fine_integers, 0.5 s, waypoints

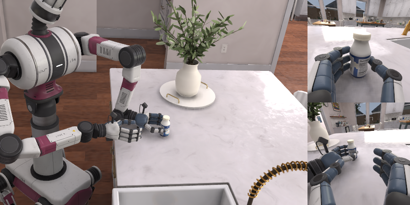R 526 127 100, 51 86 -9, 86 -51 -2, 69, tips 0 -44 145, 23 43 147, 0 42 146, -23 43 147. L 572 295 45, 93 35 -9, 36 -93 0, 38, tips 0 30 145, 23 -27 147, 0 -26 146, -23 -26 147. Camera 1357 -950 1032, -49 71 -50, 79 60 8
52585,12684,10009,-16768,-9363,-15158,6872,0,-4412,14511,2303,4253,14660,0,4230,14627,-2303,4276,14676,57210,29482,4527,-21185,-3863,-19341,3841,0,3002,14508,2303,-2717,14684,0,-2609,14646,-2303,-2644,14677

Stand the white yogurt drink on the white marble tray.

52584,12679,10008,-16769,-9364,-15159,6978,0,-4510,14466,2303,4235,14653,0,4184,14625,-2303,4235,14675,53492,34012,7145,-20839,-4340,-19185,2216,0,2302,14271,2303,-2145,14540,0,-2083,14660,-2303,-2008,14544
